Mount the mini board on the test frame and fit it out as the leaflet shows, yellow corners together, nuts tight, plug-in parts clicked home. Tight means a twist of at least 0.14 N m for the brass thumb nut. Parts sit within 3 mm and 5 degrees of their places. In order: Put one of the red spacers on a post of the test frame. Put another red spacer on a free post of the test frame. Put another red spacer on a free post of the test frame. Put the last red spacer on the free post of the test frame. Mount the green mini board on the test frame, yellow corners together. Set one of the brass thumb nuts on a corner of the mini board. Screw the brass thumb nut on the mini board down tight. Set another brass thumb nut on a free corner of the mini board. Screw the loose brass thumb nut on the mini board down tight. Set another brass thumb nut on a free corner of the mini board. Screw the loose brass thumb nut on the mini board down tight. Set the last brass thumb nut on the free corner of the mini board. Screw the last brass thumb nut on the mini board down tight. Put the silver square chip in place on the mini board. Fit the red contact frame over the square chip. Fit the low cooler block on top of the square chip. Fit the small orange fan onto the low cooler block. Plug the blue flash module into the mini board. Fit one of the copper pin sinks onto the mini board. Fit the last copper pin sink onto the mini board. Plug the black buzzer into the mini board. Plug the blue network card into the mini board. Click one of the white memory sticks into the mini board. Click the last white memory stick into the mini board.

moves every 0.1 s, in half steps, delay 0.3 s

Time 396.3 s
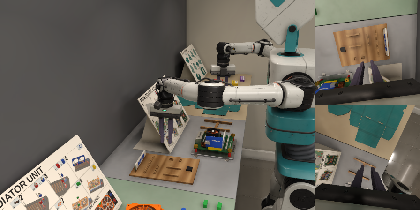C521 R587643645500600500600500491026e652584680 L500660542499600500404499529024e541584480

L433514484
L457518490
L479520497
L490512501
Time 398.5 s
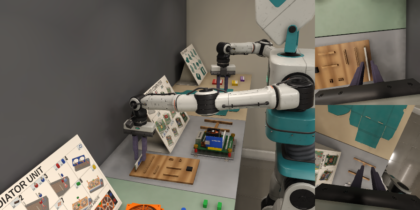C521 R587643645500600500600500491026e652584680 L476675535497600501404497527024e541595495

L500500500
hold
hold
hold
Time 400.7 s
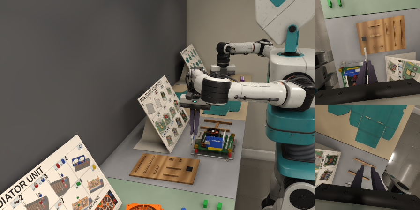C521 R587643645500600500600500491026e652584680 L542650548497600500404497529005e544574473

L593498544500502497500
L590504543
L582520540500502497500
L573536535e504510568
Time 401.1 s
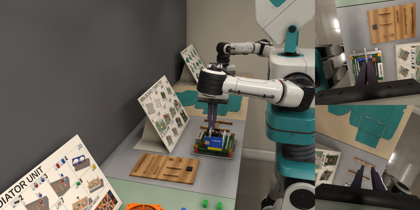C521 R587643645500600500600500491026e652584680 L562649557498600499405499530005e542572486

L548550525e501518547
L525554513503502497500e498528523
L510546505
L501534502
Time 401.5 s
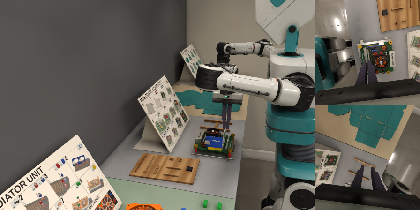C521 R587643645500600500600500491026e652584680 L578656564499600498405499531005e543574500

L498518501
hold
hold
hold
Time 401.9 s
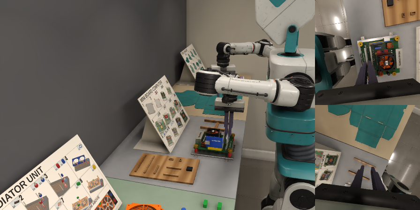C521 R587643645500600500600500491026e652584680 L579664565500600500405500532005e542579502

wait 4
L500502500
L500504500
L500508500
L500508500
L500508500
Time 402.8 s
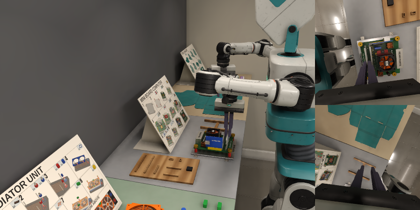C521 R587643645500600500600500491026e652584680 L579664565500600500405500532005e542579502

L500508500
L500510500
L500510500
L500508500
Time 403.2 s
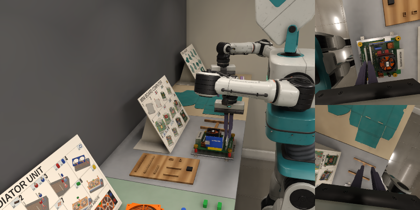C521 R587643645500600500600500491026e652584680 L579666565500600500405500532005e542580502

L500508500
L500506500
L500500500
hold
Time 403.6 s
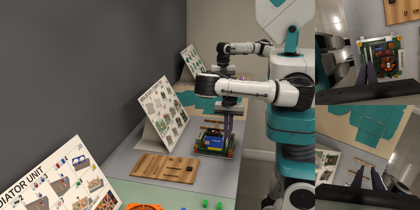C521 R587643645500600500600500491026e652584680 L579668565500600500405500532005e542581502

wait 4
L500504500
L500508500
L500514500
L500518500
L500522500
L500526500
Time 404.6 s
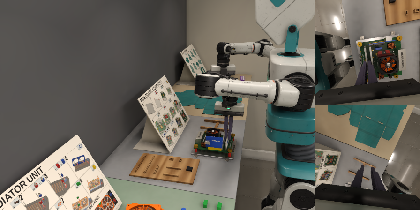C521 R587643645500600500600500491026e652584680 L579668565500600500405500532005e542582502

hold
hold
L500518500
L500512500
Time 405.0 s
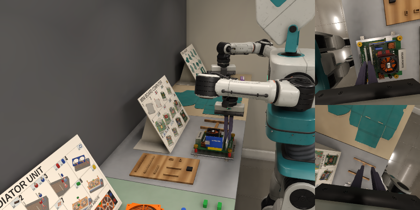C521 R587643645500600500600500491026e652584680 L579668565500600500405500532005e542582502

L500506500
L500500500
L500498500
hold
hold
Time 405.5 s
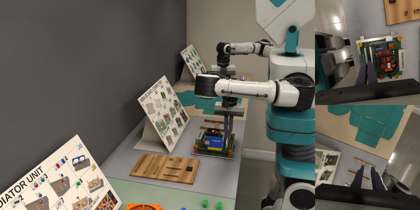C521 R587643645500600500600500491026e652584680 L579668565500600500405500532005e542582502

L500498500500500500510
L500498500500500500504
hold
hold
hold
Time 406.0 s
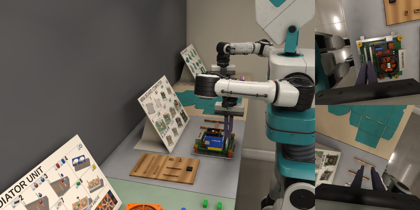C521 R587643645500600500600500491026e652584680 L579668565500600500405500532014e542582502

hold
hold
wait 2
L500478500
L500452497500500500540
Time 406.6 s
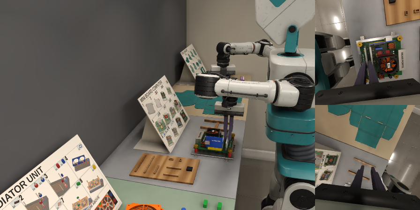C521 R587643645500600500600500491026e652584680 L579668565500600500405500532008e542582502

L495428485500500500540
L491416474500500500540
L485416458500500500540e503450439
L481424445500500500540
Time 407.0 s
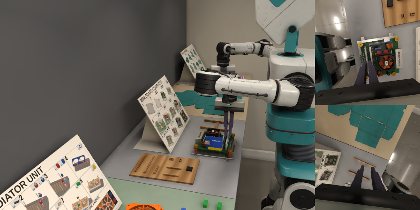C521 R587643645500600500600500491026e652584680 L578658563500600500405500531008e542577499

L484438448500500500522
L486450456
L489464469
L493478480
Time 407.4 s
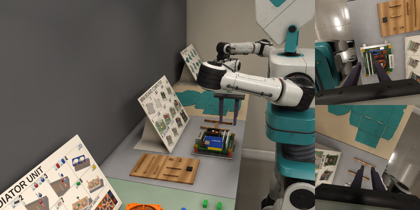C521 R587643645500600500600500491026e652584680 L575641553500600501405499531060e544568484

L496490490
L499496498
hold
hold
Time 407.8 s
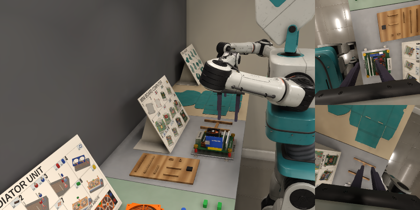C521 R587643645500600500600500491026e652584680 L573636548500600501405500531060e545566478

hold
hold
hold
hold
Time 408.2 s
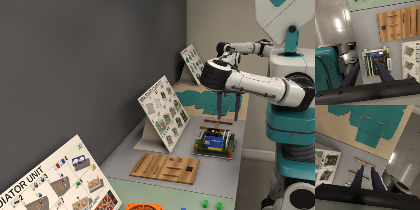C521 R587643645500600500600500491026e652584680 L573636548500600501405500531060e545566478

hold
hold
hold
hold
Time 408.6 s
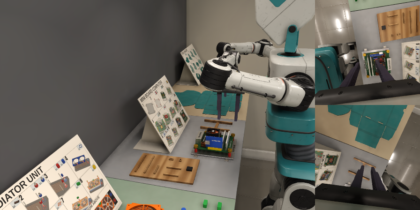C521 R587643645500600500600500491026e652584680 L573636548500600500405500531060e545566478

hold
hold
hold
hold
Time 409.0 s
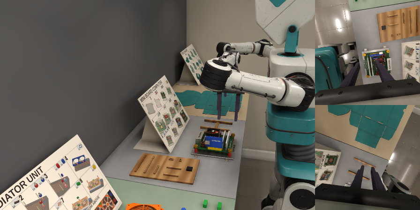C521 R587643645500600500600500491026e652584680 L573636548500600500405500531060e545566478

done
